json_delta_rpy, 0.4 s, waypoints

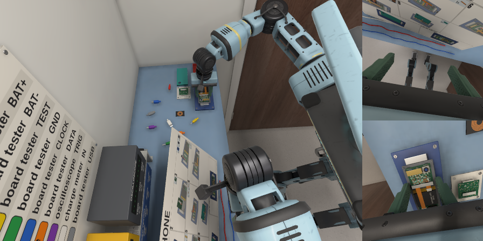R 479 -434 41, 0 0 -100, 100 -4 0, 51. L 461 77 217, 0 0 -100, 0 -100 0, 110. Base. Camera 555 204 796, 5 -55 -83, -99 5 -9

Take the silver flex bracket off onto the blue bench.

{"right": {"position": {"x": -0.6, "y": 0.0, "z": -0.1}, "rotation": {"roll": 0.0, "pitch": 0.1, "yaw": 0.0}, "grip": 0.29}}
